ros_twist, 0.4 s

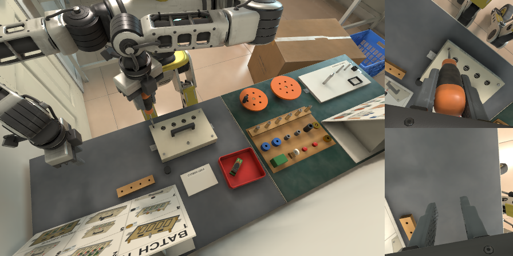R 291 -391 912, 0 0 -100, -100 8 0, 32. L 267 -153 1002, 1 0 -100, -32 95 0, 29. Base. Camera 606 -212 1451, -40 26 -88, 48 88 5

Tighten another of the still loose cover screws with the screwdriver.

right_twist: {linear: {x: 0.000, y: 0.000, z: 0.000}, angular: {x: 0.00, y: 0.00, z: 0.00}}
right_gripper: {position: 0.032}
left_twist: {linear: {x: 0.001, y: -0.003, z: 0.000}, angular: {x: -0.01, y: 0.01, z: -1.59}}
left_gripper: {position: 0.001}
cmd_vel: {linear: {x: 0.000, y: 0.000}, angular: {z: 0.000}}
